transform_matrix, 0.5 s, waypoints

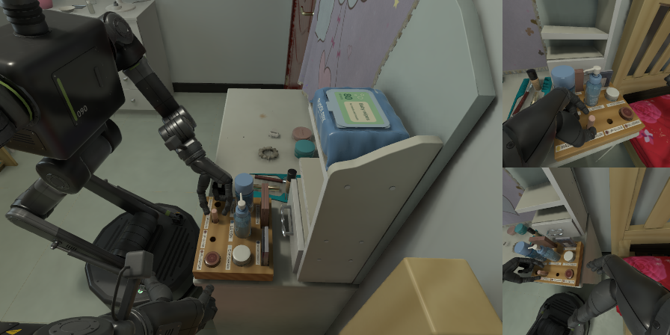R 446 -351 164, -41 67 -62, 87 7 -49, 96, tips 15 -12 123, 21 106 124, 4 106 125, -13 107 122, -28 104 102. L 438 -129 77, 10 -63 -77, -98 -17 2, 16, tips 15 -25 124, 15 -69 125, 7 -43 72, -10 -40 63, -22 -40 56. Base. Camera 608 -510 639, -14 69 -71, 98 20 0
right matrix: 0.285 0.868 -0.407 0.446 0.737 0.073 0.672 -0.351 0.613 -0.491 -0.619 0.164; gripper: 0.096; thumb: 0.015 -0.012 0.123; index: 0.021 0.106 0.124; middle: 0.004 0.106 0.125; ring: -0.013 0.107 0.122; little: -0.028 0.104 0.102
left matrix: 0.145 -0.985 0.099 0.438 -0.755 -0.175 -0.633 -0.129 0.640 0.017 -0.768 0.077; gripper: 0.016; thumb: 0.015 -0.025 0.124; index: 0.015 -0.069 0.125; middle: 0.007 -0.043 0.072; ring: -0.010 -0.040 0.063; little: -0.022 -0.040 0.056
base: 0.000 0.000 0.000

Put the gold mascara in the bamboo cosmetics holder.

right matrix: 0.285 0.868 -0.408 0.446 0.737 0.073 0.672 -0.351 0.613 -0.492 -0.619 0.164
left matrix: 0.127 -0.988 0.093 0.437 -0.764 -0.157 -0.626 -0.123 0.633 0.009 -0.774 0.090; index: 0.016 -0.069 0.125; middle: 0.007 -0.043 0.074; ring: -0.010 -0.040 0.066; little: -0.021 -0.039 0.059
